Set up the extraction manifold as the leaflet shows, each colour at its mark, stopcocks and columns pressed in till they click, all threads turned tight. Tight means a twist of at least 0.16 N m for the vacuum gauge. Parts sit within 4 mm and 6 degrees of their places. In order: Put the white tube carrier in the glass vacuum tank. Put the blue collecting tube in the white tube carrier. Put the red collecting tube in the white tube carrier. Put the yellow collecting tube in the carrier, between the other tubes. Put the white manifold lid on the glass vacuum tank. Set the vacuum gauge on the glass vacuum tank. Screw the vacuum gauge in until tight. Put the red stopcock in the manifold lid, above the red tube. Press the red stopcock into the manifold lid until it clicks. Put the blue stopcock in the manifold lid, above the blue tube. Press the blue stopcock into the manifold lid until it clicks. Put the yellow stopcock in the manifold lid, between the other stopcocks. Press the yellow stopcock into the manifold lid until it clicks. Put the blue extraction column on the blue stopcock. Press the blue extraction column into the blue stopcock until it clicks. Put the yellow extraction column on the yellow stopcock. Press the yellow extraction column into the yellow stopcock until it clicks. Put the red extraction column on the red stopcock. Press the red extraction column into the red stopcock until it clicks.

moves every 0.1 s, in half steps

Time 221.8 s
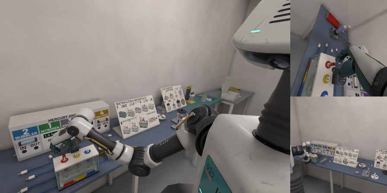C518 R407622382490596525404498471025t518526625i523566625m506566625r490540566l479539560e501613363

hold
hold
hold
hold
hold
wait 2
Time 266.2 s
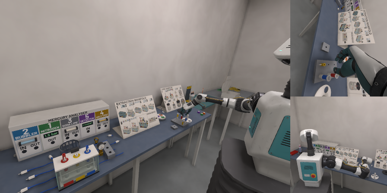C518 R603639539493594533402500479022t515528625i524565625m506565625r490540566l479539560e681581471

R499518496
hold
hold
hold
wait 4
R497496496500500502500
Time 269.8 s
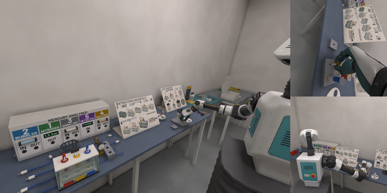C518 R603654539493594533402500479006t515537625i523558625m506558626r490541557l478541552e676593467

R500496498
Rt500511497r500501499
Rr499501499
hold
hold
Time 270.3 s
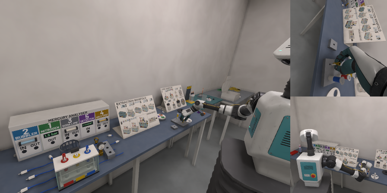C518 R603654539493594533402500479006t514537625i523558625m506558626r490542556l478542551e676593467

R486474490t501512496i499495498m499493497r500501500
R471448484498504498500
R455426485495510497500i499494498
R444418489493516497500
R442414491495522495500
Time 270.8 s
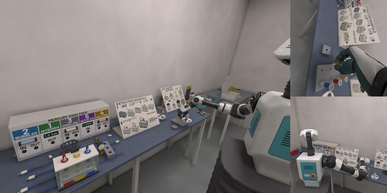C518 R595641537497595531401501485005t514538625i524557625m506558626r490543556l478542551e674592468

R448412492497524494500
R460424492499522494500
R474446492499516496500
R487472492500510498500
hold
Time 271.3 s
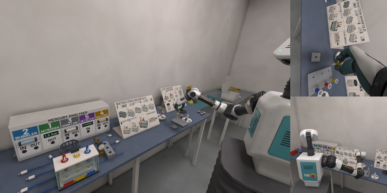C518 R587626535505596529400505502005t514538625i524557625m506558626r490543556l478542551e665594469

hold
hold
hold
hold
B502503506
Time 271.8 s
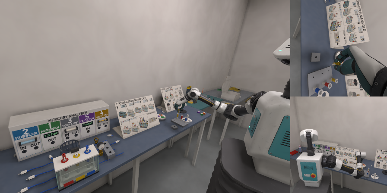C518 R586626535505596529400505502005t514538625i524557625m506558626r490543556l478542551e664594469

R500496498 B506508517
R495496497 B511515530
B515521542
B519526552
B522530561
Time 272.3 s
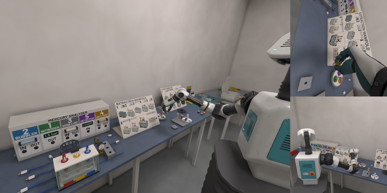C518 R550626521501596529401505488005t514538625i524557625m506558626r490543556l478542551e641595468

B524534569
B525537575
Rt500511496 B526538576
B526539577
B526538578
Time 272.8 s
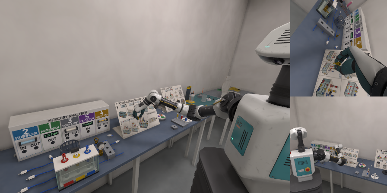C518 R487626481493596528408505460005t514537624i524557625m506558626r490543556l478542551e590595456

B525536573
B523533567
B521530561
B518525551
B515520541
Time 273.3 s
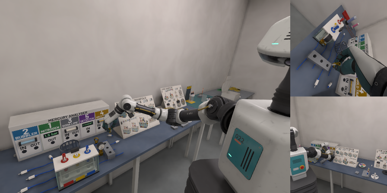C518 R446626437487596526420506441005t514537624i524557625m506558626r490543556l478542551e551594434

B510514530
B506508518
hold
hold
hold
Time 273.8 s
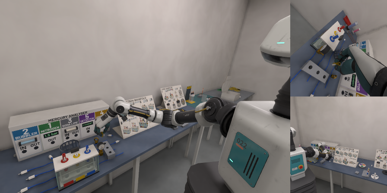C518 R440626428486596526422505437005t514537624i524557625m506558626r490543556l478542551e542594427

hold
hold
R480492475500512502500
R459488458499524504500
R448484441499532504500
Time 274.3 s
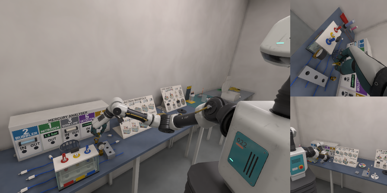C518 R434625422487596526416503446005t514537624i524557625m506558626r490543556l478542551e537599421

R447482438499534504500m500492496
R449478435497534505500
R453474435497534507500
R459472432497536507500
R464472427499536504500
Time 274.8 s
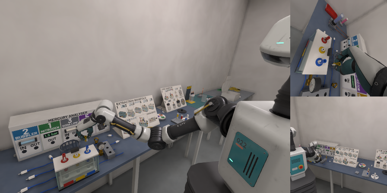C518 R422620406491596526403498475005t514537624i524557625m506558625r490543556l478542551e522606396

R469470420501534504500
R477474419503532504500
R488496435504524501500
R497522458504516499500
R501534484
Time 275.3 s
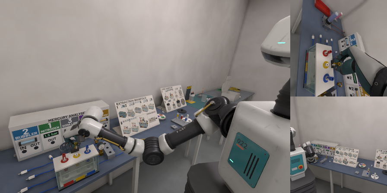C518 R417620390496596529400497496005t514537624i524557625m506558625r490543556l478542551e514607373

R503532495
R502516500
hold
hold
R504496497
